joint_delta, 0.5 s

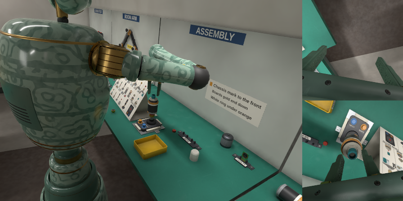R joints 79 53 -76 121 122 -118 96, 398 -221 214, -1 0 -100, -18 98 0, 40. L joints 71 77 -74 112 114 -103 92, 401 400 180, 0 1 -100, -42 91 1, 110. Torso joints 371. Base. Camera -435 -657 623, 79 43 -44, 50 -86 8

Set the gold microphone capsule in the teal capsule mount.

R578355458477553481621503 L499500499500498502499500 T501 B500500500
